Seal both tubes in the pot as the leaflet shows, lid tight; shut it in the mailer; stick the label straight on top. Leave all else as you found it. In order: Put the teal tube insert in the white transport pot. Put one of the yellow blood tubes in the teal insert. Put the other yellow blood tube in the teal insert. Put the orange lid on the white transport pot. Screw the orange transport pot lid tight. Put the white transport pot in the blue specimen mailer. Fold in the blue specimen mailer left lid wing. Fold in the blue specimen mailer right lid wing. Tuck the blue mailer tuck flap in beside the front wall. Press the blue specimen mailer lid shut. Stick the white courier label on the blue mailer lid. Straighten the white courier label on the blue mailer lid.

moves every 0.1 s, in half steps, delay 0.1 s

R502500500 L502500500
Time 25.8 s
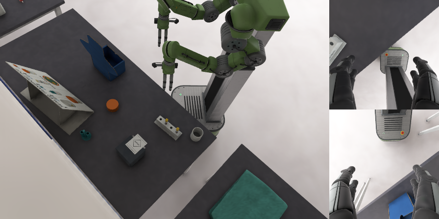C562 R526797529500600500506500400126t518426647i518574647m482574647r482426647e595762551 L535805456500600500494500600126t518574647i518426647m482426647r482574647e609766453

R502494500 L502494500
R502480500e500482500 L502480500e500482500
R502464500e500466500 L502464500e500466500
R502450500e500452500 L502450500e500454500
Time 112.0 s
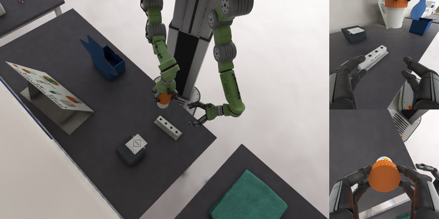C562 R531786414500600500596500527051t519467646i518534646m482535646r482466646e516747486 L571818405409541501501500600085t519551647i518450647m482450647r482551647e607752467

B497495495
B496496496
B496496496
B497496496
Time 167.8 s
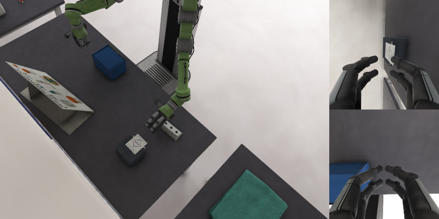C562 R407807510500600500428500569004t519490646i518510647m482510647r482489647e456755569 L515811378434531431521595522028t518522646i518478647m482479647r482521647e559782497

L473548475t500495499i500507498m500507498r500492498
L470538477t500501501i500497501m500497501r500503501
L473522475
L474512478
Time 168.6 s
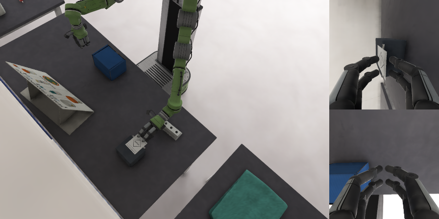C562 R407807510500600500428500569004t519490646i518510647m482510647r482489647e456755569 L505822368434531431521595522022t518519646i518481646m482481646r482519646e554774482

hold
hold
hold
Lt500495500i500504500m500504500r500496500
hold
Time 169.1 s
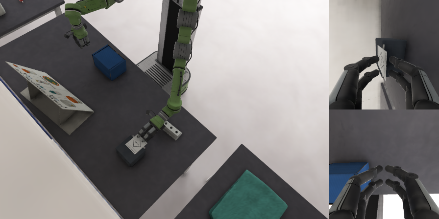C562 R407807510500600500428500569004t519490646i518510647m482510647r482489647e456755569 L505823368434531431521595522022t518518646i518481646m482481646r482519646e554774482

Lt500495500i500504500m500504500r500495500
Lt500495500i500504500m500504500r500495500
Lt500495500i500504500m500504500r500496500
Lt500495500i500504500m500504500r500495500
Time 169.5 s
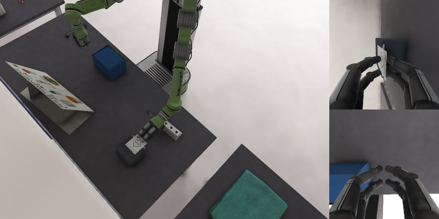C562 R407807510500600500428500569004t519490646i518510647m482510647r482489647e456755569 L505823368434531431521595522009t518511646i518486646m482486646r482513646e554774482

Lt500495500i500504500m500504500r500495500
Lt500495500i500504500m500504500r500495500
Li500504500m500504500r500495500
Li500504500m500504500r500496500
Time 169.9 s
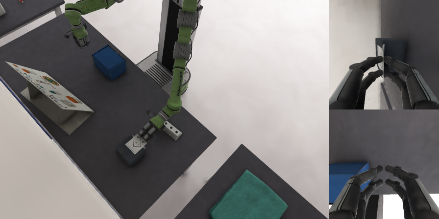C562 R407807510500600500428500569004t519490646i518510647m482510647r482489647e456755569 L505823368434531431521595522000t518505647i518490646m482491646r482507647e554774482

Lt500499500i500501500m500501500r500499500
Lt500494497i500507496m500508496r500493496
Lt500489494i500514492m500515492r500486492
Lt500486492i500519490m500519490r500481489
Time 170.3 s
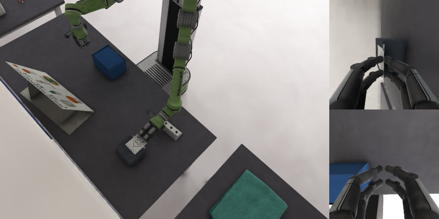C562 R407807510500600500428500569004t519490646i518510647m482510647r482489647e456755569 L505822368434531431521595522000t518504647i518492646m482492646r482506646e554774482

Lt500487493
Lr500482491
Lr500483491
hold
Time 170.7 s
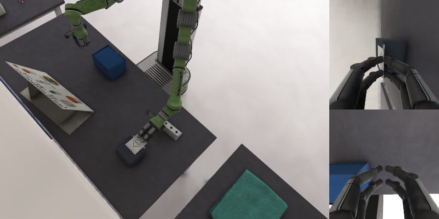C562 R407807510500600500428500569004t519490646i518510647m482510647r482489647e456755569 L505822367434531431521595522000t518504646i518492646m482493646r482504645e554774482

hold
L501488506
L503474507
L506456512
L509438516
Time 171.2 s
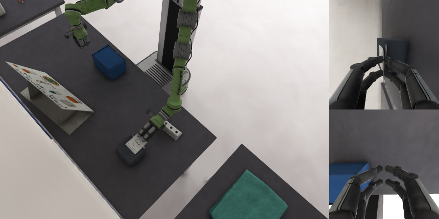C562 R407807510500600500428500569004t519490646i518510647m482510647r482489647e456755569 L505821368434531431522595523000t518503646i518492646m482493646r482504645e554775483

L499428531503502497500
L486422544508502492500
L463428565516502485500
L445438582518500482500
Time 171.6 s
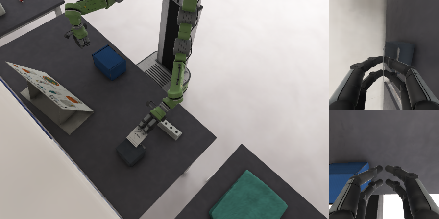C562 R407807510500600500428500569004t519490646i518510647m482510647r482489647e456755569 L505808373435535433524594525000t518503646i518492646m482493646r482504645e555777492

L436450592521500480500
L434460594521500480500
L433468596520502482500
L433472598518502484500
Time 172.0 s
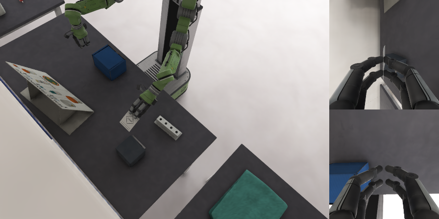C562 R407807510500600500428500569004t519490646i518510647m482510647r482489647e456755569 L492797393442554439538584539000t518503646i518492646m482493646r482504645e551776503

L436476600516502485500
L438480603516502485500
L441484606513502489500
L443488608510502492500
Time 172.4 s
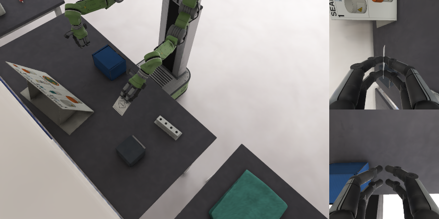C562 R407807510500600500428500569004t519490646i518510647m482510647r482489647e456755568 L479793413449566446546575548000t518503646i518492646m482493646r482504645e547774512

L448494611
R504496501 L454496615
R512482494497500497500 L460500616500502500500
R522466486495500495500 L463502617497502503500
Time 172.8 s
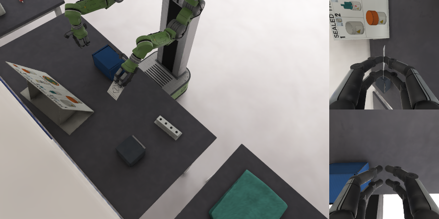C562 R407807510501600500428501569004t519490646i518510647m482510647r482489647e456755568 L470791436450569447548572550000t518503646i518492646m482493646r482504645e547775522

R534450477493500494500 L467506618494502507500
R546444469492500492500 L471510619492500508500
R556452459492500490500 L473514619489500512500
R562464452492500490500 L476516618489502514500
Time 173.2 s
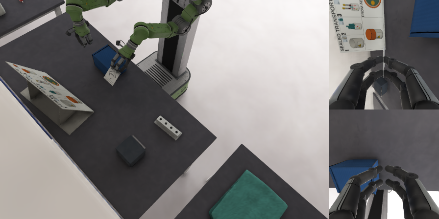C562 R414797504505600494428508569004t519490646i518510647m482510647r482490647e457751567 L463792459448564444544577546000t518503646i518492646m482493646r482504645e554778535

R567478449492500492500 L474520615486502515500m500519490r500484492e557510527
R569488448492500492500 L472524615484502517500e550508513
R569492448492500492500 L467530611482500518500
R567492449494500492500 L465534603482500518500
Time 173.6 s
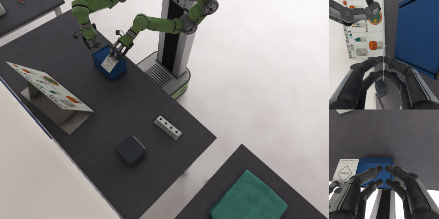C562 R428793493511599489429516568004t519490646i518510647m482510647r482490647e461750564 L457796483441551438536586537000t518503646i518492646m482493646r482504645e566780541

R554492459493500494500 L467530583482502516500
R540496470495500495500 L475524558487502513500
R522496484497500497500 L487512530
R509498496
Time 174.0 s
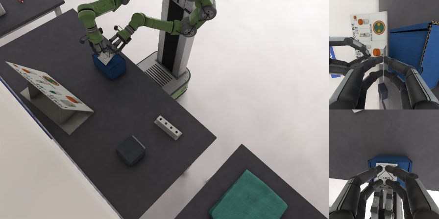C562 R438792485515598486430521568004t519490646i518510647m482510647r482490647e464751560 L451802498436538433526593527000t518503646i518492646m482493646r482504645e568784539

hold
hold
hold
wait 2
R502498502 L502500500
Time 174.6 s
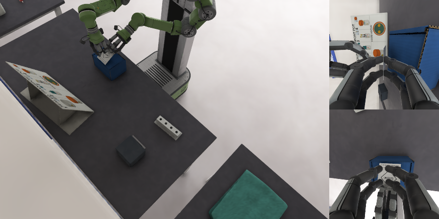C562 R439792485515598485430521568004t519490646i518510647m482510647r482490647e464751559 L451802498436538433526593527000t518503646i518492646m482493646r482504645e568784539

hold
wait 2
R505510505 L502504502500498498500
R508520508 L503510505503498495500
R510528510 L505514507511498488500
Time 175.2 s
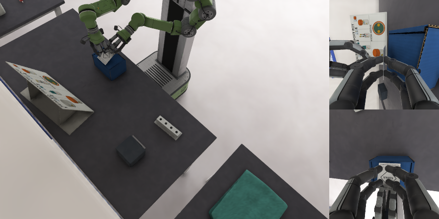C562 R439793485515598486430521568004t519490646i518510647m482510647r482490647e464752560 L451803498437539433527592528000t518503646i518492646m482493646r482504645e567784539

R510526510 L506516508518498482500
R510530510 L506516508524500477500
R510528508 L506516508526500475500
R510528508 L505512507527500473500
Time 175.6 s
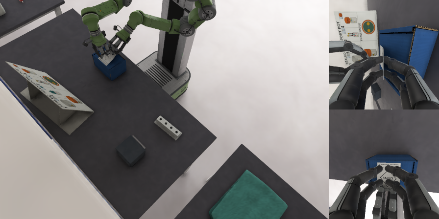C562 R441799487515598486430521568004t519490646i518510647m482510647r482490647e466756562 L452807499443555439538583540000t518503646i518492646m482493646r482504645e565783539

R510526508 L503512505524500475500
R510526510 L503508503518500482500
R512524511 L503506503513500487500
R512524511 L502502502508500494500
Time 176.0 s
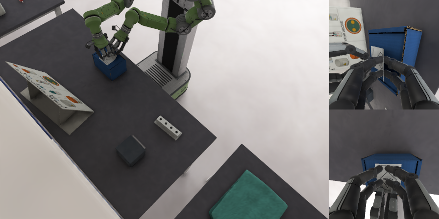C562 R443805488515598485430521568004t519490646i518510647m482510647r482490647e468760564 L453810500453572448550570551000t518503646i518492646m482493646r482504646e558780539

R512522511
R508520510
R505518507
R503518505
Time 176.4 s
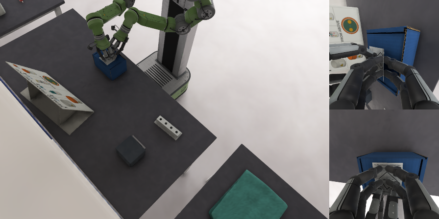C562 R445810490515598485429521568004t519490646i518510647m482510647r482490647e469763567 L453810500454574450551568553000t518503646i518492646m482493646r482504646e557780539

R503516503
R503514503
Ri500503501
R504512501i500504502
hold
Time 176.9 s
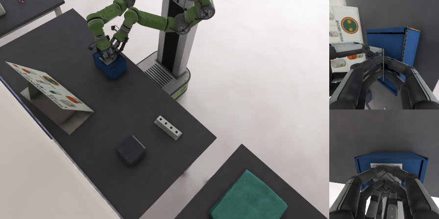C562 R445811490515598485430521568001t519490646i518507645m482508646r482490647e470765567 L453810500455574450551568553000t518503646i518492646m482493646r482504646e557780539

Ri500505503m500502502
Rm500503502
Ri500506503 Lt500491496i500513494m500515493r500488495
L503494503t500497499i500505499m500505498r500496499
Ri500507504m500504502 L505492505t500501500i500499500m500499500r500501500
L505490505502500498500i500499500m500499500
Ri500508504 L506488508503500497500t500501499i500498499m500498500r500501499
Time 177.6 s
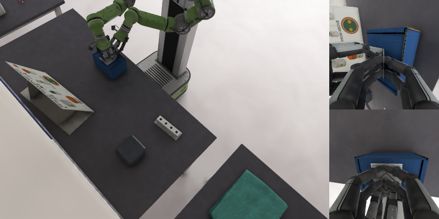C562 R445811490515598485430521568002t519490646i518508645m482509646r482490647e470765567 L453810501455574450551568553000t518505647i518492646m482493646r482506647e557780539

Rm500505502 L510484510505500495500t500501499i500497500m500497500r500501499
Ri500509504 L511486513508500494500t500506499i500494500m500494500r500505499
Ri500510504m500506503 L511486513508500494500t500508499i500493501m500494501r500507499
Ri500511505 L513488515508500494500t500507498i500496500r500506498
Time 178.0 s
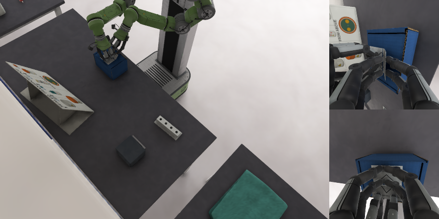C562 R445811490515598485430521568001t519490646i518507645m482508645r482490647e470764567 L454809502457577452553564555006t518511647i518489646m482489646r482511648e556778539

Rm500507503 L514492518508500494500t500504499i500498501r500504498
Ri500511505m500508504 L516492518506500493500t500502499
Ri500512504m500509504 L518494518i500501500m500503499r500499499
L518496518502500498500t500493498i500509497m500510496r500490497
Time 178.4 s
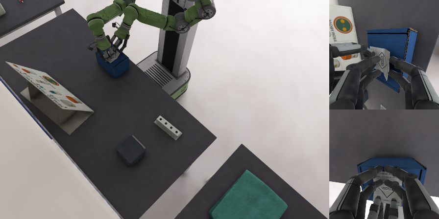C562 R445811490515598485430521568002t519490646i518508646m482507645r482490647e470764567 L456808504460580456555560558018t518518646i518484646m482485647r482518647e556777539

Ri500510503m500509503 L520498521t500488496i500516493m500517493r500483494
L520496521498500502500t500487495i500517492m500517492r500483492
Rm500510504 L516494518t500504502i500492503m500490503r500507503
L513494513497500503500
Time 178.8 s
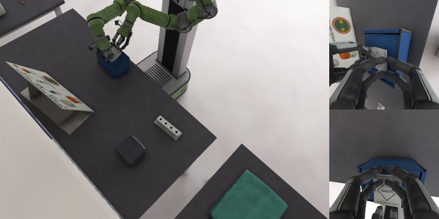C562 R445811490515598485430521568004t519490646i518510647m482508646r482490647e469764567 L461807508460581456556559558000t518509643i518496642m482496643r482507643e559777539

Ri500509503m500510504
hold
Rm500511504
hold
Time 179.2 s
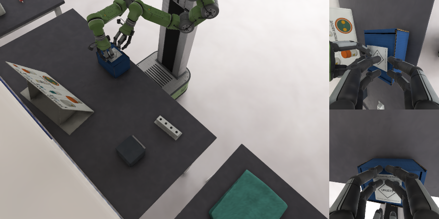C562 R445811490515598485430521568004t519490646i518510647m482508646r482490647e469764567 L462806510459579455555561557015t518515646i518485647m482485646r482515646e562777539

hold
Rm500512504
hold
L498500502
Rm500513504
Ri500508503
hold
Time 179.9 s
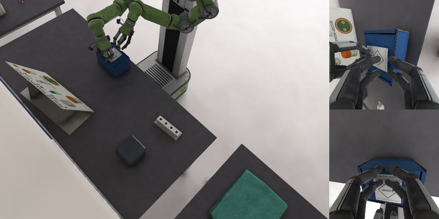C562 R445811490515598485430521568005t519490646i518511647m482509646r482490647e469764567 L462806510459579455555561557015t518516646i518485647m482485646r482515646e562777539

hold
R499504504 L514494493508500492500
R499496504m500513505 L530486484518498486500
R502488502i500507502m500512504 L540478476523496481500
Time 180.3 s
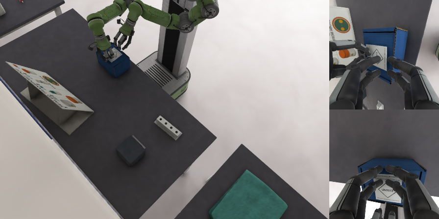C562 R445810490515598485430521568006t519490646i518512648m482512647r482490647e469764567 L464805509462582458557557560015t518516646i518485647m482485646r482515646e561776539

R503484503500498500500i500504501 L543476473526498477500
R505482503i500497498m500506501 L542476467523498479500
R505484505i500493498m500495498 L539480455518498484500e479482493
R508488510502500500500i500493498m500490497 L536484432510498490500e478496489
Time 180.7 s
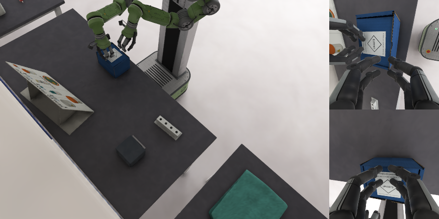C562 R446808490515598485429521567011t519490646i518517649m482521650r482490647e470763567 L472802504473592471562540568015t518516646i518485647m482485646r482515647e559771539

R513492513503500503500m500490497 L532486411508498494500e471502483
R520498521507500506500i500498499 L529486400505496495500
R525500526508500510500 L525486397503496497500
R528502531511500513500 L523488397498496498500
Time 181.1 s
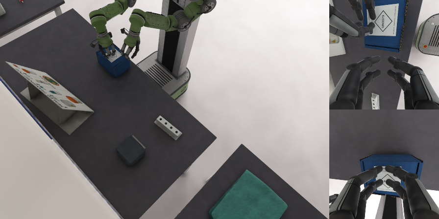C562 R448806493512599488429517568004t519490646i518510647m482511647r482490647e472763569 L479799485479595477563531572015t518516646i518485647m482485646r482515647e554770536

R529502533513500513500 L519490398496496501500
R528506531514500511500 L517490399493496503500
R523510526512500511500 L511490404493496505500
R516514518508500508500 L509494424
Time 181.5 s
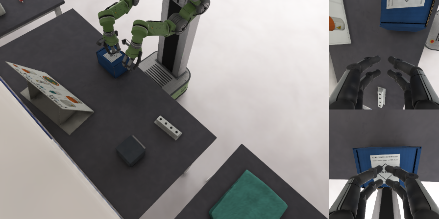C562 R454807500503600496428505569004t519490646i518510647m482510647r482490647e477763572 L483797463479595476561532573015t518516646i518485647m482485646r482515647e548769528

R510516512505500505500 L506496448495498503500
R504518509 L504496474496498501500
R503518507
R503512505
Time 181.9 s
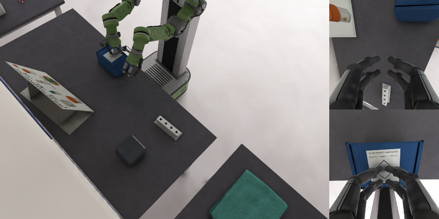C562 R455811502500600499428500569004t519490646i518510647m482510647r482490647e479764574 L484796453478594474559534573015t518516646i518485647m482485646r482515647e545768522

R503504503
R502500502
R502494502
hold
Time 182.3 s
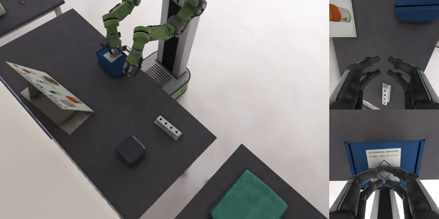C562 R456811502500600499428500569003t519490646i518509646m482510647r482490647e479765574 L484796454478594473559535573015t518516646i518485647m482485646r482515647e545768522

hold
hold
hold
hold
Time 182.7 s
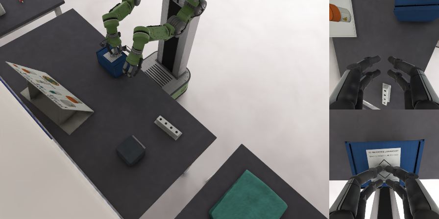C562 R456811502500600499428500569004t519490646i518510646m482510647r482490647e479765574 L484796453478594473559535573015t518516646i518485647m482485646r482515647e545768522

L501498504
hold
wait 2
R496492499t500494500i500506500m500506500r500495500
R493486494t500489500i500512500m500511500r500489500
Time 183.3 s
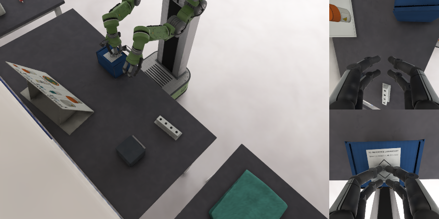C562 R456811502500600499428500569004t519490646i518510646m482510647r482490647e479765574 L484796454478594473559535573015t518516646i518485647m482485646r482515647e545768523

R490486490t500488500i500513500m500513500r500487500
R488490489m500509500
R486496489
R485498486
